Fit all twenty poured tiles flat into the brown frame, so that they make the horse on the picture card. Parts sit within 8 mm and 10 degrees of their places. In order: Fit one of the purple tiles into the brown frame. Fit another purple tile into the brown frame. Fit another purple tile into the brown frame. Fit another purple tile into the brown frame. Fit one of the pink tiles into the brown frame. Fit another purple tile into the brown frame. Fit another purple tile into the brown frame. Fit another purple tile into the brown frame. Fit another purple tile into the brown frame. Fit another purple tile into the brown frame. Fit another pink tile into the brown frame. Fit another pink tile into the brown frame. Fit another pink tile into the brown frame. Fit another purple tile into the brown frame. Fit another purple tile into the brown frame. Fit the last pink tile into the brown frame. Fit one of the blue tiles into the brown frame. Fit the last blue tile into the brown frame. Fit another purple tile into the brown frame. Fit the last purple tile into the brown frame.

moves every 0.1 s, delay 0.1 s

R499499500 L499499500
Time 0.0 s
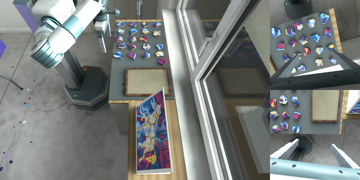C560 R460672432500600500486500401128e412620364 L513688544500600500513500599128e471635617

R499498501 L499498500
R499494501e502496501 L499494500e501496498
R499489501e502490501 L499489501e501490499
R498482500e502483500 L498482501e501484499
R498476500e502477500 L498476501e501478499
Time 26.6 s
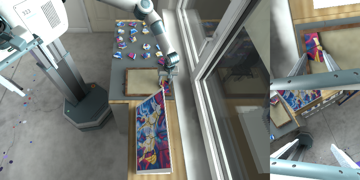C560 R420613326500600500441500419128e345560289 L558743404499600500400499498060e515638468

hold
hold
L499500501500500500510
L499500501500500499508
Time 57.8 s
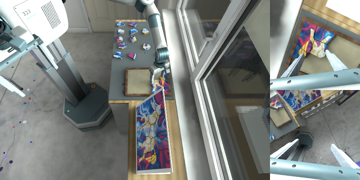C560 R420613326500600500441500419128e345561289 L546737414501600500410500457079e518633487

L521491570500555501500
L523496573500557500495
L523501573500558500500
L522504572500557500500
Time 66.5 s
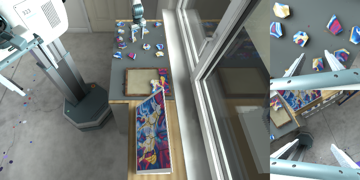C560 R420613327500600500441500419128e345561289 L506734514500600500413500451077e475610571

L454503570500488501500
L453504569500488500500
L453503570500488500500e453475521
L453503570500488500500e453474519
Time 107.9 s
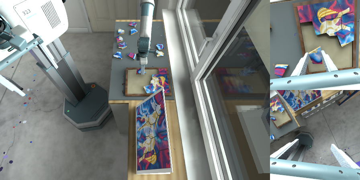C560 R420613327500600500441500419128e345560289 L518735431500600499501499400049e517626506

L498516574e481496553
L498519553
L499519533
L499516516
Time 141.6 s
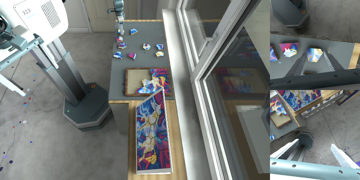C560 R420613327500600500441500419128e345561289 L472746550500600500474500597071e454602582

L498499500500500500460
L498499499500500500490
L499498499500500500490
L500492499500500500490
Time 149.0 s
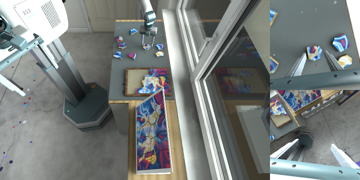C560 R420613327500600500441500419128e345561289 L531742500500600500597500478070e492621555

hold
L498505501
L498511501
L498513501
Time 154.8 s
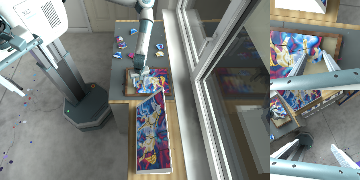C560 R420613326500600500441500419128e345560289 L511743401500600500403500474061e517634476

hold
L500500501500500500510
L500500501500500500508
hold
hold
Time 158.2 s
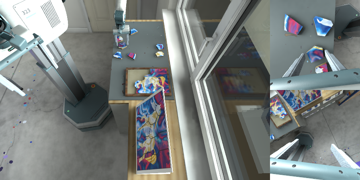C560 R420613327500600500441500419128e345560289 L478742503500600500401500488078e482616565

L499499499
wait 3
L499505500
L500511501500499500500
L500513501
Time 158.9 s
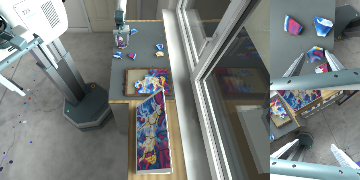C560 R420613327500600500441500419128e345560289 L477742502500600500401500488078e482617564

L500511501
hold
L499503500500500500460
L499500500500500500460
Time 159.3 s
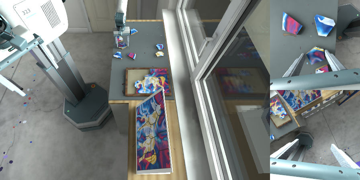C560 R420613327500600500441500419128e345560289 L478746503500600500401500487078e484619563

L499499500500500500460
L499499500500500500490
L499498500500500499490
L499493499500500499490
L501486497500501500500
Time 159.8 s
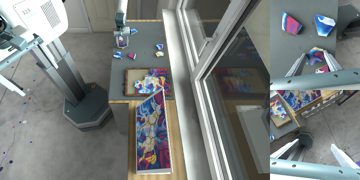C560 R420613327500600500441500419128e345560289 L478746503500600500401500487069e484618563

L508477486500502500500
L517471472500504500500
L527473455500507500500
L536479443500509500500
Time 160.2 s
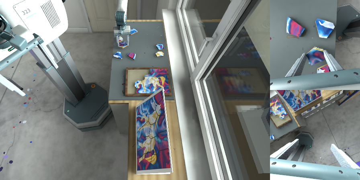C560 R420612327500600500441500419128e345560289 L481739498500600500401500490069e485618562

L542486435500510500500
L544490432500510500500
L544493431500510499500
L544495430500510499500e543511437
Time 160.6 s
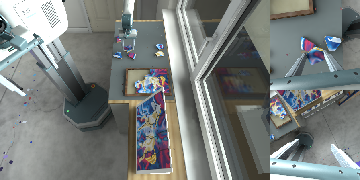C560 R420613326500600500441500419128e345560289 L493735480500600500400500499069e495621551

L543498431500510499500e540509435
L544500430500510499500e537508432
L544503431500510499500e532508432
L544504431500510499500
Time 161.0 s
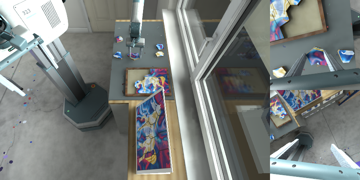C560 R420613327500600500441500419128e345560289 L509735455500600500401500512069e510625526

L541506435499510499500
L537506442499508499500
L527508457499506499500
L517509472499504499500
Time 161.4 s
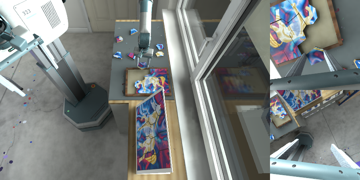C560 R420613326500600500441500419128e345560289 L522737435500600500402500522069e516628507

L508507486
L503503494
hold
hold
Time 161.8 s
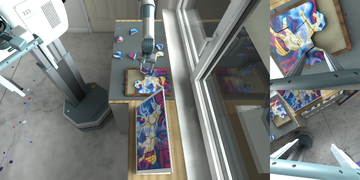C560 R420613326500600500441500419128e345560289 L525739429500600500403500524069e516630504

hold
L500502500500501500500
L500505500500502500500
L500506500
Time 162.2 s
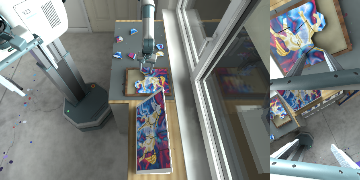C560 R420613326500600500441500419128e345560289 L525740429500600500403500525069e516630503

L500506501
L501505501
L502504501
L502503500
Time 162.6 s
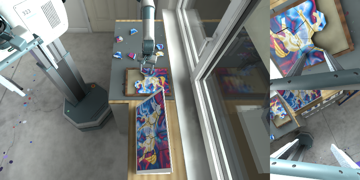C560 R420613326500600500441500419128e345560289 L525742429500600500404500526069e516631503

L502502500
hold
hold
hold
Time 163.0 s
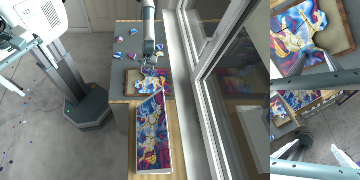C560 R420613326500600500441500419128e345560289 L526743429501600500404501526069e516632502

hold
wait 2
L500500501501500501510
L500500501501500501509
hold
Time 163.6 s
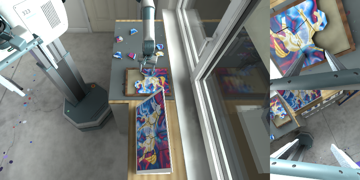C560 R420613326500600500441500419128e345560289 L526743429500600500404500526078e516632502

L500496502500500500500
L500489504
L506483517500502500500e500487514
L514479533500505500500e497482528
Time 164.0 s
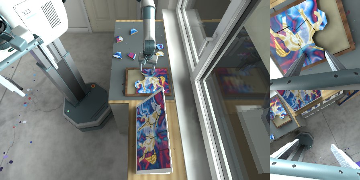C560 R420613326500600500441500419128e345560289 L527740430500600500404500527078e516630504

L523481552500508500500e493480541
L529484565500510500505
L533489574500511500500
L535492577500511500508
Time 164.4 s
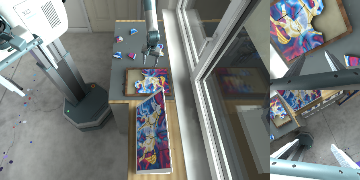C560 R420613327500600500441500419128e345560289 L536735449500600500407500536083e513624519

L535496577500511500500
L535499577500511500500
L535502577500511500500e485494531
L535504577500511500500
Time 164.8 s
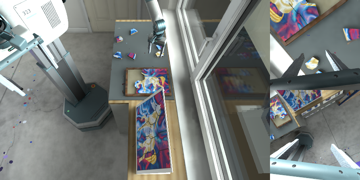C560 R420613327500600500441500419128e345561289 L546735470500600500411500546086e509622530

L534507573500511499500
L531510568501510499500
L524513553501508499500
L515515535
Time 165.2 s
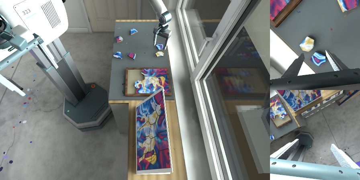C560 R420613327500600500441500419128e345560289 L558738495500600500418500557086e504622539

L507512519500503499500
L503507508
hold
hold
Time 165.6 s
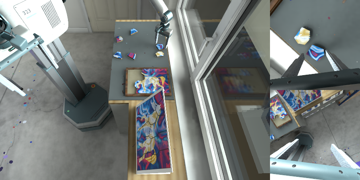C560 R420613327500600500441500419128e345560289 L560742499500600500419500559086e503623539

hold
hold
L499505499
L499511498
L499512498
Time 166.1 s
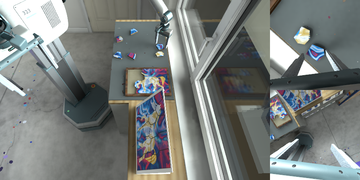C560 R420613327500600500441500419128e345560289 L561743499500600500419500559086e504624538

L499510499
hold
L498502500500500500460
L498499499500500500460
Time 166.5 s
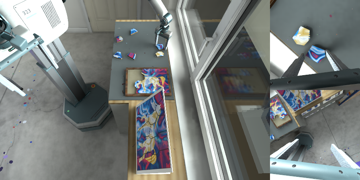C560 R420613327500600500441500419128e345560289 L561746499500600500419500559076e504626537

L498499499500500500460
L499499499500500500490
L499498500500500500490
L499492499500500500490
L497485496500501500500
L490476485500506500500
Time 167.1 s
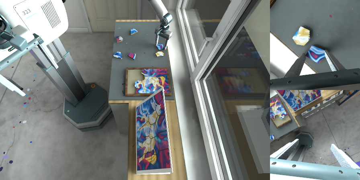C560 R420613327500600500441500419128e345560289 L561745499500600500419500559075e504625537

L482471471500513500500
L473474454500521500500e504488497
L466480441500528500500e509492488
L462486432500531500500e513496479
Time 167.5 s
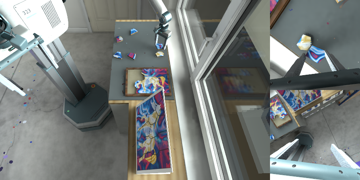C560 R420613327500600500441500419128e345561289 L555738489500600500429501570075e504621538

L460490429501533500500e516499472
L459492428500533500500
L458493428500533500500
L458494429500534501500
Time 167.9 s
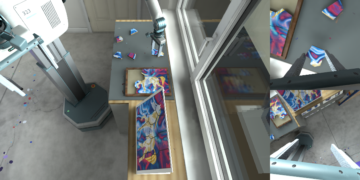C560 R420613326500600500441500419128e345561289 L543735467501600500459500591075e509621529

L458495428500534501500
L459497428500534500500e519506447
L459499427500533500500e518507442
L459500428499533500500e517505436
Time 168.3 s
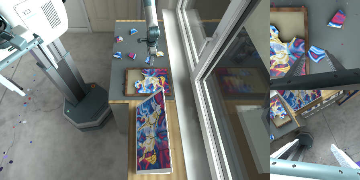C560 R420613327500600500441500419128e345560289 L530734444500600500495500600075e515623514

L459502428499533501500e514508433
L459503428499534500500
L458504428500534500500
L458505429500533500500
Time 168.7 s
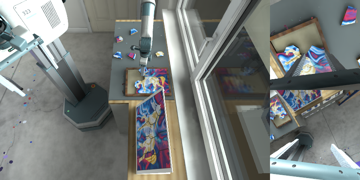C560 R420613326500600500441500419128e345560289 L519734424500600500527500596075e518625498

L459505429500533500500
L462505434499531500500
L466505440499528500500
L474507456499521500500e492508449
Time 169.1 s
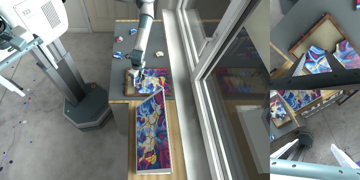C560 R420613326500600500441500419128e345560289 L504737399500600500563500578075e518630470

L482508471499514500500
L491507486
L496504495
hold
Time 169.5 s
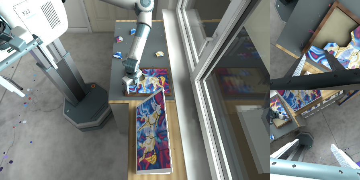C560 R420613326500600500441500419128e345560289 L499739389500600500574500567075e516631462

hold
hold
hold
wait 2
L500499502
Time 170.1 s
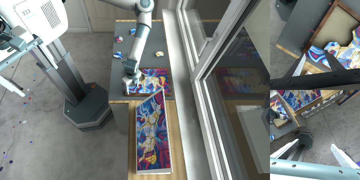C560 R420613326500600500441500419128e345560289 L499740389500600500575500567075e516631462

hold
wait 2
L498501502
L497503503
L497505503
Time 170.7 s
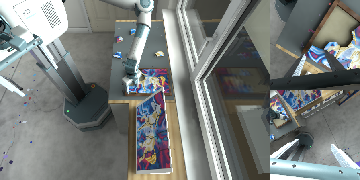C560 R420613326500600500441500419128e345560289 L499740389500600500575500567075e516631462

L498506503
L499505502
L500504501
L500503500
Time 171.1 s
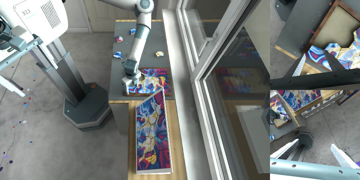C560 R420613326500600500441500419128e345560289 L498742390500600500575500567075e516632462

L501502500
L500501501
hold
L500500501500501500500
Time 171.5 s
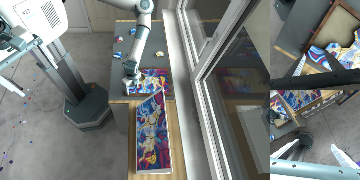C560 R420613326500600500441500419128e345560289 L499743389500600500574500567075e516633462

hold
hold
hold
L500500501500500500510
L500500501500500500509
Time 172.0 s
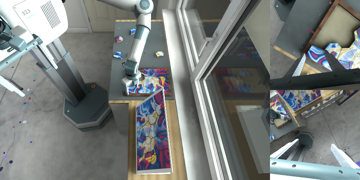C560 R420613326500600500441500419128e345560289 L499743390500600500575500566076e516633462

hold
hold
L499499501
L500493503499499500500
L503487507499496500500
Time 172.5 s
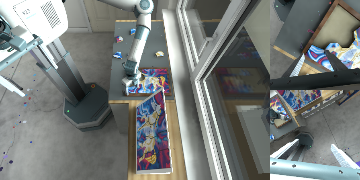C560 R420613326500600500441500419128e345560289 L499742390500600500575500566084e516633462

L513482521500486500500
L523481538500475500497
L533484555500463500500
L539487565500456500500
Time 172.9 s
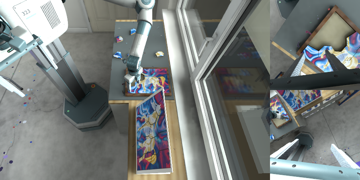C560 R420613326500600500441500419128e345560289 L503738396500600500563500578081e517630468

L543490571500452500500e502490571
L545492573500450500496e498490570
L545493573500450500500
L545494573500449500500
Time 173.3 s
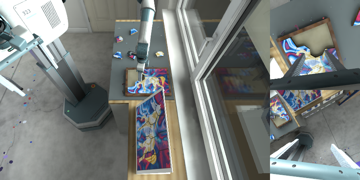C560 R420613327500600500441500419128e345560289 L519734421500600500508500600077e518626496

L545497573500449500500
L545499573500450500500
L545502574500450500500e485496550
L545504574500450500500e485496544
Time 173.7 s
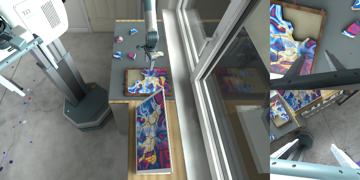C560 R420613327500600500441500419128e345560289 L534734444500600500453500588077e514625516

L545505573500449500500e485497539
L544507572500450500500e486499533
L542509568501453499500e488501525
L537511561501458499500e491503517
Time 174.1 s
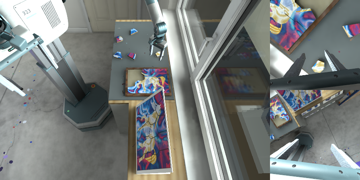C560 R420613327500600500441500419128e345560289 L549737467499600500414500551077e509624528

L527513545501469499500
L517514529500481499500
L508511514500491499500
hold
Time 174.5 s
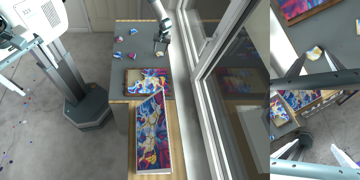C560 R420613327500600500441500419128e345560289 L556741479500600500403500525077e508626530

hold
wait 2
L499498500500500500500
L499499500
L499505499
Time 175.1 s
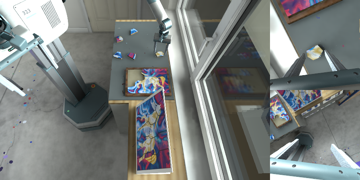C560 R420613327500600500441500419128e345560289 L557742479500600500403500524077e508626530

L499510499500499500500
L499512499
L499510499
hold
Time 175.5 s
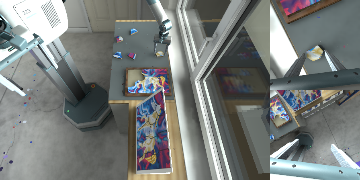C560 R420613327500600500441500419128e345560289 L557745479500600500403500523077e508628529

L498502500500500500460
L499500501500500500460
L499499500500500500460
L499499500500500500490
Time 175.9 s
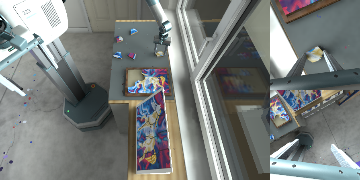C560 R420613327500600500441500419128e345560289 L557746479500600500403500523067e508628528

L499498500500500500490
L498492500500501499490
L496485497500502499500
L489476487500510500500
L480471473500520500500
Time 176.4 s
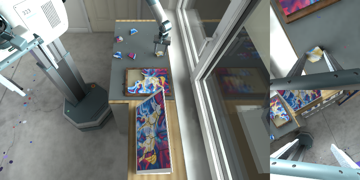C560 R420613327500600500441500419128e345560289 L556744478500600500403500524067e508627530

L469473457500532500500
L460478445501541500500e510493482
L455485437501546500500e514496472
L453490433500549500500e516500464
